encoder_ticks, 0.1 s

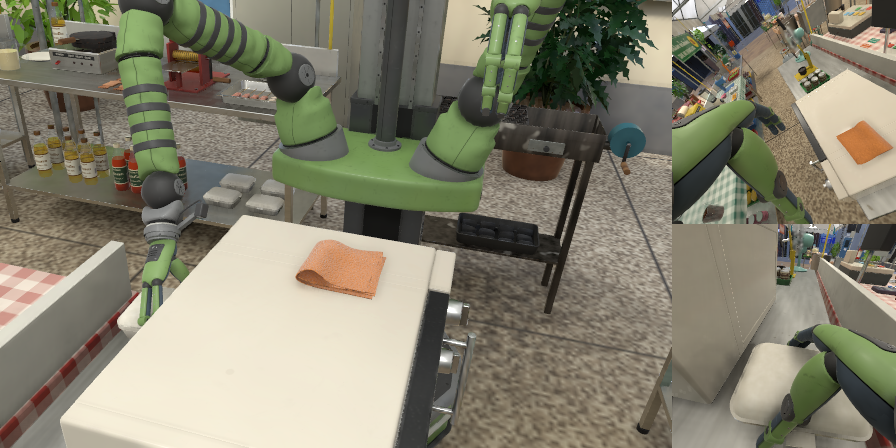R joints 25 46 12 113 -23 -19 11, 657 -232 47, 9 44 -90, 99 -9 6, 116, tips 15 -26 142, 23 105 143, 6 105 144. L joints -13 15 1 79 -30 56 18, 667 238 536, 0 0 -100, -100 0 0, 118, tips 15 27 141, 23 -110 144, 6 -110 144. Torso joints 502. Camera 1397 217 722, -85 -20 -48, -26 97 5
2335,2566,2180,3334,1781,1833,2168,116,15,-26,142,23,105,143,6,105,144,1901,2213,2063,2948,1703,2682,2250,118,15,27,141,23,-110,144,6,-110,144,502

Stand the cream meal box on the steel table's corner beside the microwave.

2336,2595,2170,3324,1779,1813,2161,102,16,-11,147,23,92,145,6,96,144,1901,2213,2063,2948,1703,2682,2250,118,15,27,141,23,-110,144,6,-110,144,502
